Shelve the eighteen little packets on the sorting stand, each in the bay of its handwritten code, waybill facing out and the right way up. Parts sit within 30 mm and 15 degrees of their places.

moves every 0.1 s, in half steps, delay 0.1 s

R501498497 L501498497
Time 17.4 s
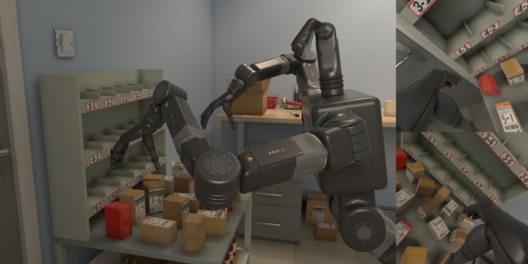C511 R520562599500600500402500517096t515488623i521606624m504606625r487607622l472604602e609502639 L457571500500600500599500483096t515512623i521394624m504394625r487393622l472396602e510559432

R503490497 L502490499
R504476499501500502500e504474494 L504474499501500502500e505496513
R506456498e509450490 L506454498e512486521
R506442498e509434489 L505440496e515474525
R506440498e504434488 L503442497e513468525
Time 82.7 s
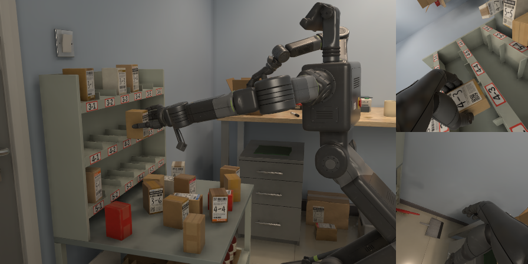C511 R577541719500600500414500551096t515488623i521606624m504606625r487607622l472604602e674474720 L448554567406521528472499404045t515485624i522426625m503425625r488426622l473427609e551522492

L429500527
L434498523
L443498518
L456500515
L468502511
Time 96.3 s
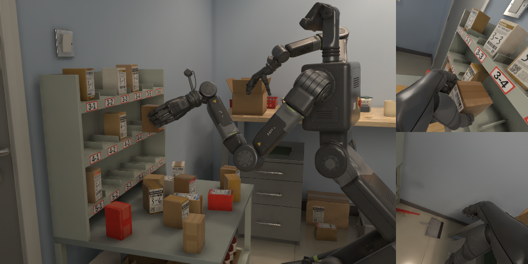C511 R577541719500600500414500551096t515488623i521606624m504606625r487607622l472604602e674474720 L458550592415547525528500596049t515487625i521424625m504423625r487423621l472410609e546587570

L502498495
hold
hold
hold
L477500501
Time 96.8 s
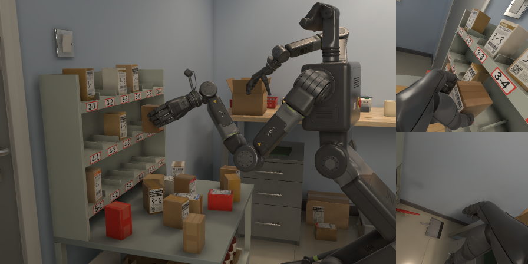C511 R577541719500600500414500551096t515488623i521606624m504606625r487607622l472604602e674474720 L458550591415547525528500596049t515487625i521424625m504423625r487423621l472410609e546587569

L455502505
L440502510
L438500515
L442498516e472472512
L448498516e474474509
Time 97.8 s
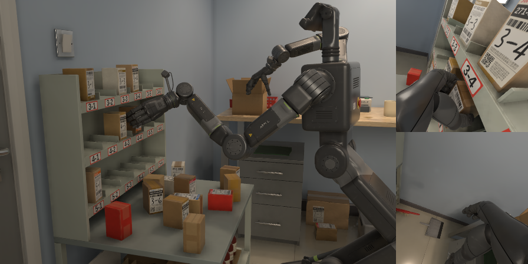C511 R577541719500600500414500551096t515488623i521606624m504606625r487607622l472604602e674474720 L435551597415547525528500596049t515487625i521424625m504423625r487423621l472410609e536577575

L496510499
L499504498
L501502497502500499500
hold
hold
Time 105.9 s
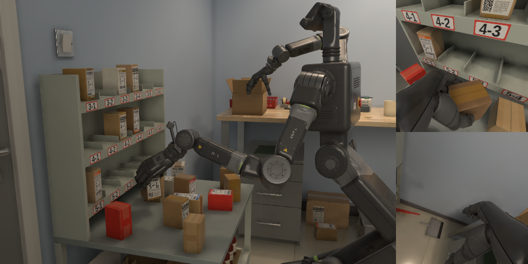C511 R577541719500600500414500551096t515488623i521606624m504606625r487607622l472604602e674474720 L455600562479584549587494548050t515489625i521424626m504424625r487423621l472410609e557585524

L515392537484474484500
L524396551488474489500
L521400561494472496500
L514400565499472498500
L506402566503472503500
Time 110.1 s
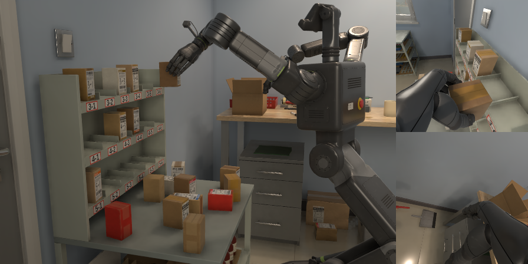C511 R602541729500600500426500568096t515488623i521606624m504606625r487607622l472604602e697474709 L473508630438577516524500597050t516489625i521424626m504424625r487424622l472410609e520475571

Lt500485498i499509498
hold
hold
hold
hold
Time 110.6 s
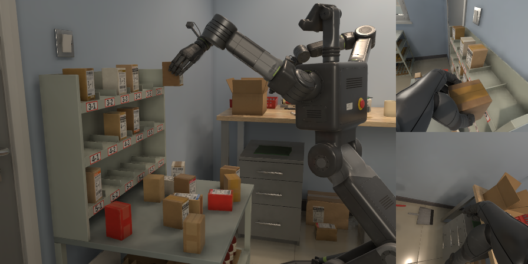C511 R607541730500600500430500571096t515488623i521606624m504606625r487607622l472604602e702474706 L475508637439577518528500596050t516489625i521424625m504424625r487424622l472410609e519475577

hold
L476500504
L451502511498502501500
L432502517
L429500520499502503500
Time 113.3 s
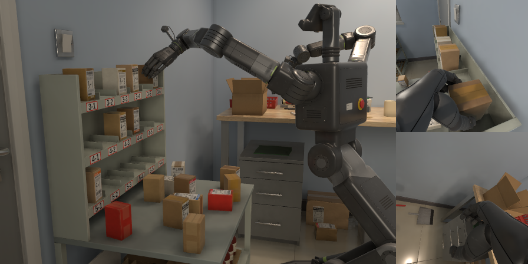C511 R607541730500600500430500571063t515510625i521587626m504590625r488589622l473592608e702474706 L447511645438576518529501596065t515496625i521415626m504416625r487416622l473407608e517482591

R529516492492496513500 L533500491l499496498
R540528488488496519500t500494499 L550500485502502499500l499500500
R542532488488494521500 L554498479t500499500r500499500l500502501
R538534489488494521500 L552498474499504498500l500503501
R525536487486494520500e558612495 L556504460499506496500l501504502e501486441
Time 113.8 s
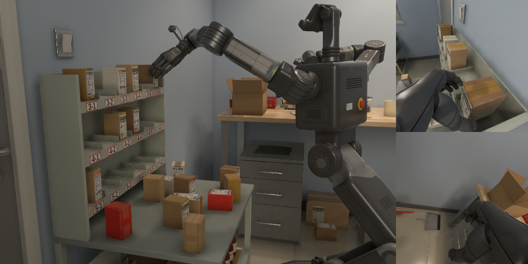C511 R614547728487599492427496569068t515506624i521588626m504589625r488589622l473591608e715491707 L456511643438576520531500595075t515499625i521408626m504408625r487408622l472402606e517480585

R514536485485492518500e536546481 L562510445501512496500e499490418
R506542481483492518500 L551532434502520495500l500502501e492508397
R503552478479492524500 L532560432504530494500e487532388
R494566477476492527500 L520586436503532497500
R484568478474492530500 L517594444504530501500
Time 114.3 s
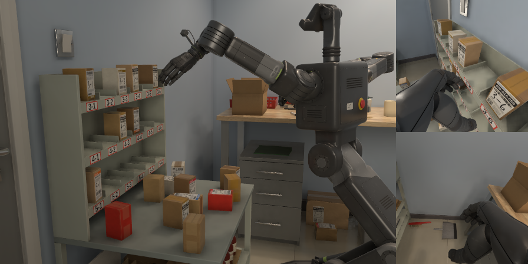C511 R616557723472593477424493565068t515505624i521588626m504589625r488589622l473591608e725504703 L468517631444577529543498590075t515498625i521408626m504408625r487408622l472406608e515482563

R469574472472492531500 L517602450504528505500e488584403
R457576468472492531500 L514606453504526507500e490604408
R445574462474492528500 L512604454505522509500e499606416
R433574458474494524500 L513604451506520511500e511604420
R422568453476496521500 L519600456506516511500e518592428
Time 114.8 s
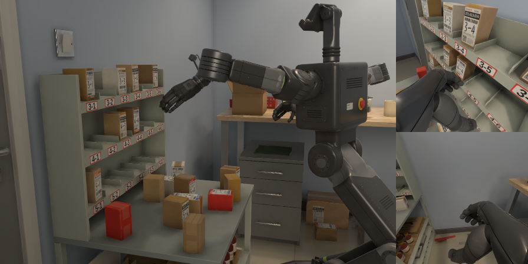C511 R605576714451573453422487561068t515505624i521588626m504589625r488589622l473591608e722518709 L472545617449573546565498576075t515498625i521408626m504408625r487408622l472406608e513503540

R417562448477496519500 L525600462506514511500
R417554448480496515500 L526586476508508512500
R418546452482496515500 L526572489508504510500
R429536459485498512500 L518546498506500506500e501520502
R445528468488498508500 L509520501503500503500
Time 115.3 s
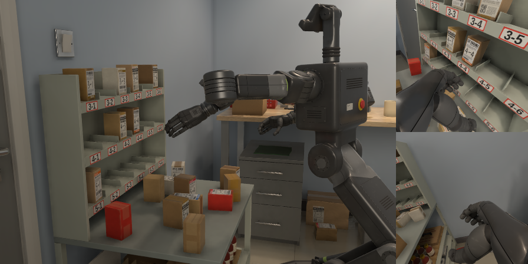C511 R585589701443555439421487560068t515505624i521588626m504589625r488589622l473591608e709548715 L478566611447565554571500570075t515498625i521408626m504408625r487408622l472406608e517519528

R447522461491500505500e457572485
R437522445491500503500e449600469 L500498500
R428514432491504499500e439622447
R425506422492506494500e429626429
R435492421498508488500
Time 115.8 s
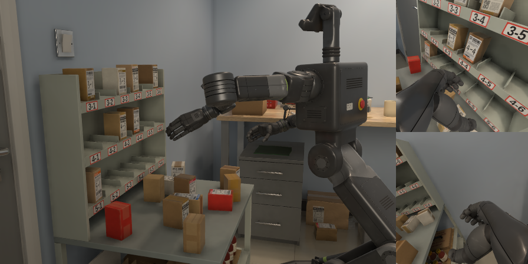C511 R568594687442548434422490562068t515505624i521588626m504589625r488589622l473591608e695570710 L478568611446564555571500570075t515498625i521408626m504408625r487408622l472406608e516521528

R451484424504510482500
R466476438508512480500
R477476453508510480500
R488484472507506485500
hold
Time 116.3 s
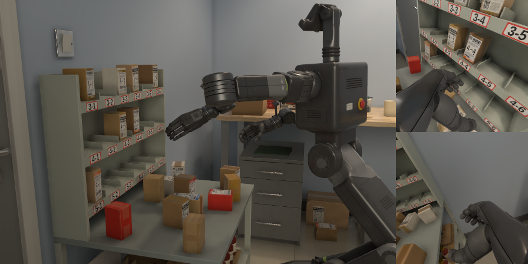C511 R558590671445559441427499568068t515505624i521588626m504589625r488589622l473591608e678591694 L478568611446564555571500570075t515498625i521408626m504408625r487408622l472406608e516521528

R502498499
hold
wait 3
L501498502
hold
L501498504
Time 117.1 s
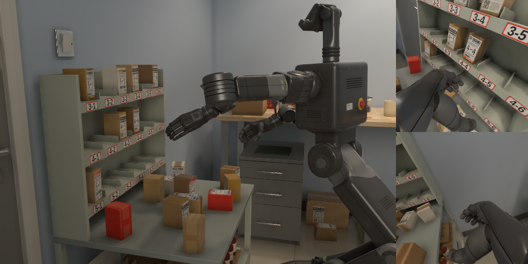C511 R558590671446561442427500568068t515505624i521588626m504589625r488589622l473591608e675591694 L478568611446564555571500570075t515498625i521408626m504408625r487408622l472406608e516521528

hold
L501498502
hold
B500501501
B499505503
B497512507
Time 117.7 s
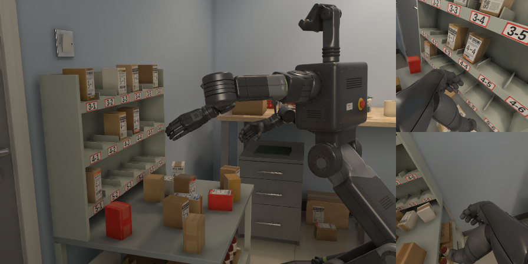C511 R558590670446561442427500568068t515505624i521588626m504589625r488589622l473591608e675591694 L478568611446564554571500570075t515498625i521408626m504408625r487408622l472406608e516521528

B495520511
B492528516
B490535521
L499500496 B488542525
B487547528
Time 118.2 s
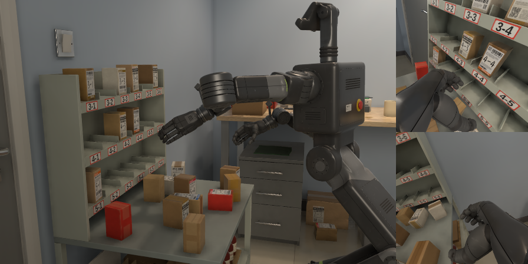C511 R548590655449560439423500564068t515505624i521588626m504589625r488589622l473591608e665591686 L471568591443564551567500574075t515498625i521408626m504408625r487408622l472406608e514521513

B486552531
B484557534
B483561537
B481565539
B481566540
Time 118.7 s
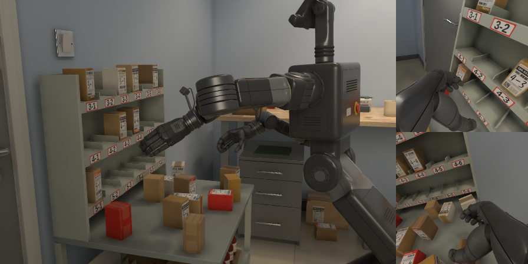C511 R528590618457560433416500554068t515505624i521588626m504589625r488589622l473591608e642591664 L460568545437564544558500582075t515498625i521408626m504408625r487408622l472406608e512521475

B480568540
B480568541
B480569541
B481567540
B482564538
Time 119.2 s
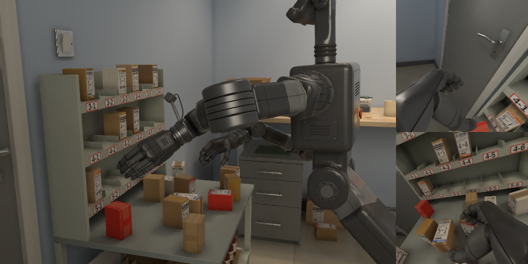C511 R511590570467561428409500541068t515505624i521588626m504589625r488589622l473591608e617591632 L454568488432564535545500589075t515498625i521408626m504408625r487408622l472406608e516521427

B483561537
B484557535
B485553532
B487547528
B489541524
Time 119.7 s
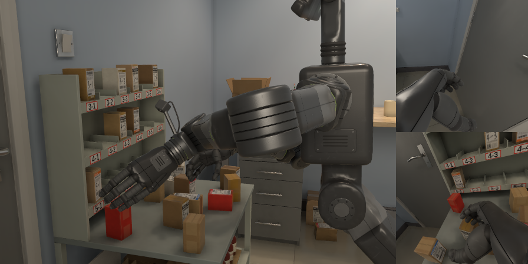C511 R502590528476561424404500530068t515505624i521588626m504589625r488589622l473591608e599591602 L456568440428564526534500594075t515498625i521408626m504408625r487408622l472406608e525521385

B491534520
B492527516
B495519512
B497511507
hold
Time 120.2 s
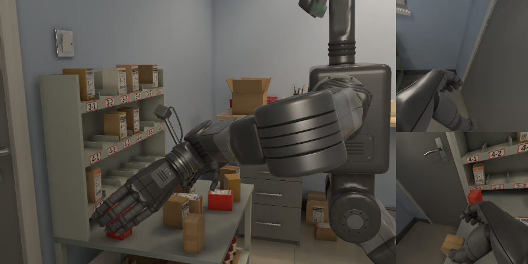C511 R500590507481561423403500524068t515505624i521588626m504589625r488589622l473591608e591591585 L459568416426564522528500596075t515498625i521408626m504408625r487408622l472406608e532521363

hold
hold
hold
hold
hold
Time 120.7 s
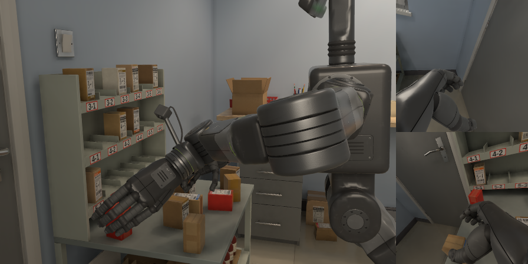C511 R500590507481561423403500524068t515505624i521588626m504589625r488589622l473591608e591591584 L459568416426564521528500596075t515498625i521408626m504408625r487408622l472406608e533521362

hold
hold
R501524502
R500550500
R499570490
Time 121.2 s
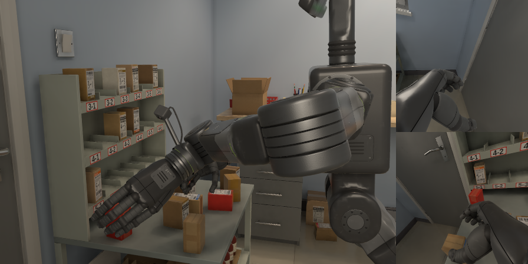C511 R500593507481561423403500524068t515505624i521588626m504589625r488589622l473591608e591592584 L459568415426564521528500596075t515498625i521408626m504408625r487408622l472406608e533521362

R495576479498502501500
R492576471
R493568468
R493556473
R495548479
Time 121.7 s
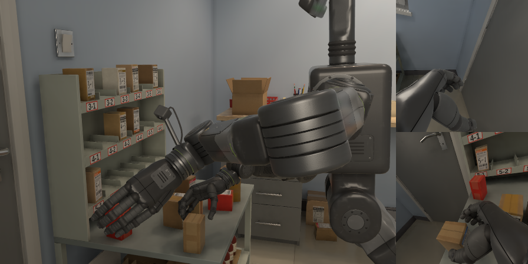C511 R498611500481560422403500524068t515505624i521588626m504589625r488589622l473591608e596596576 L459568415426564521528500596075t515498625i521408626m504408625r487408622l472406608e533521362

R497536484
R498526488
R498512494
hold
hold
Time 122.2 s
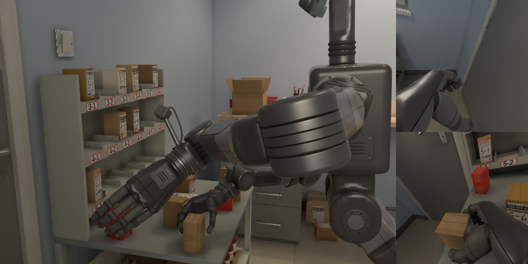C511 R498618497480560422403500524068t515505624i521588626m504589625r488589622l473591608e597599571 L459568415426564521528500596075t515498625i521408626m504408625r487408622l472406608e533521362

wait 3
R499498504
hold
hold
R499498503
hold
hold
Rt500506500i500496500m500495500r500495500l500493501
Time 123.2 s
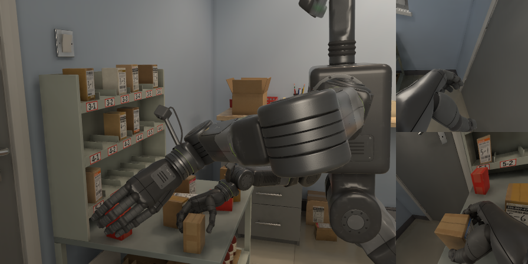C511 R497618497480560422403500524068t515505624i521588626m504589625r488589622l473591608e596598572 L459568415426564521528500596075t515498625i521408626m504408625r487408622l472406608e533521362

hold
Rt500506500i500496500m500495500r500495500l500494500
Rt500505500i500496500m500495500r500495500l500496500
Rt500504500i500496500m500495500r500495500l500496500
Rt500504500i500495500m500495500r500495500l500495500
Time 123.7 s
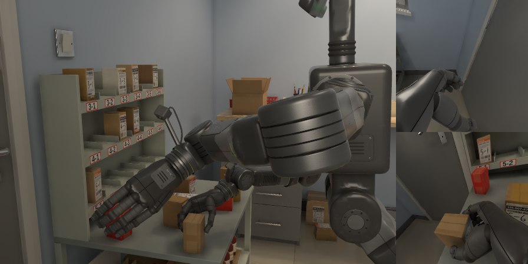C511 R497618497480560422403500524055t515513624i521583626m504582625r488582622l473582609e596598572 L459568415426564521528500596075t515498625i521408626m504408625r487408622l472406608e533521362

Rt500504500i500495500m500495500r500495500l500496500
Rt500504500i500495500m500495500r500495500l500496500
Rt500499500i500495500m500495500r500495500l500495500
Ri500494500m500501500r500499500
Rt500503500i500499500m500499500l500496500
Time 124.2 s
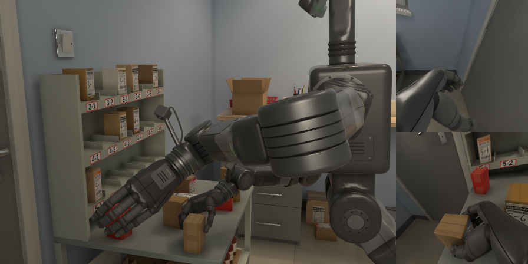C511 R497618497480560422403500524047t515514624i521576626m504576626r488575622l473575609e596598572 L459568415426564521528500596075t515498625i521408626m504408625r487408622l472406608e533521362

Rt500511499i500498499m500498499r500499500
Rt501516498i500495499m500496499
Rt501516498i500493499m500496499
R501484504500502500500i500492499m500495499r500497499
R500460506500506500500i500491499l500499500e499502496
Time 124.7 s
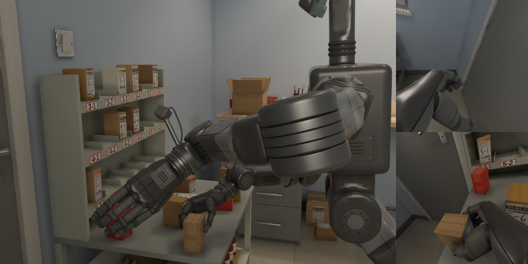C511 R497618497480560422403500524044t516517624i521576626m504576625r488576622l473572609e596598572 L459568415426564521528500596075t515498625i521408626m504408625r487408622l472406608e533521362

R498432520499514498500e503504490
R495412540499526498500t500515498m500495499e507506485
R492406562497532499500
R489412578497534499500
R486420589497536499500
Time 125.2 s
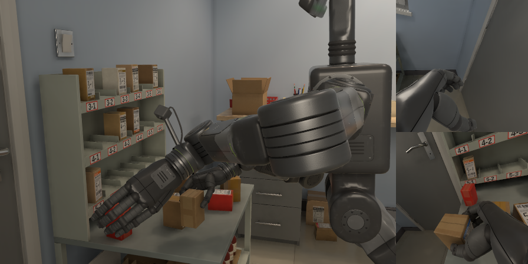C511 R496600506467560427409501542044t516516624i521575626m504575625r487575621l473571609e598599569 L459568415426564521528500596075t515498625i521408626m504408625r487408622l472406608e533521362

R484424594500536500500
R481428599500536500500
R477434601500536500500e472494510
R474442602500538500500e465492510
R471448605500538500500e461492509
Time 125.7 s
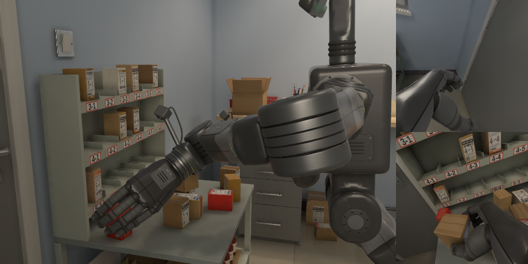C511 R490582531447560440426502568044t516516624i521575626m504575625r487575621l473571609e595599570 L459568415426564521528500596075t515498625i521408626m504408625r487408622l472406608e533521362

R469452608500540500500e458490508
R467456608500540500500
R467458607502540499500
R467460608502540499500
R467460608502540499500
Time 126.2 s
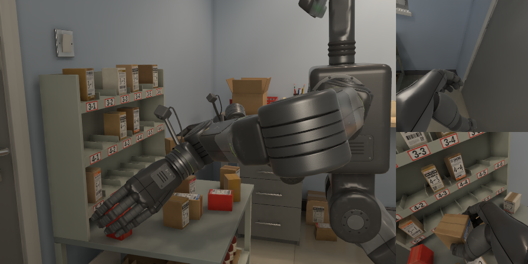C511 R482571558430560461453502588044t516516624i521575626m504575625r487575621l473571609e584596572 L459568415426564521528500596075t515498625i521408626m504408625r487408622l472406608e533521362

R465460609500542500500e445474512
R467460607500542500500e444470515
R467460607503542501500t499515497e444468515
R469460606502542499500e443466513
R469460606502542499500e441460512
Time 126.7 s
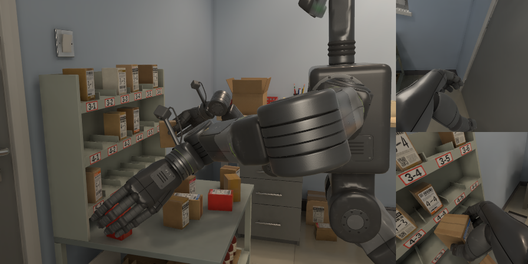C511 R473562585421560489487501599044t515516624i521575626m504575625r487575621l473571609e571590575 L459568415426564521528500596075t515498625i521408626m504408625r487408622l472406608e533521362

R469458608500542500500e441456512
R471460605501542502500e443452513
R475462595503540501500
R480468577503532501500
R488478553502522499500
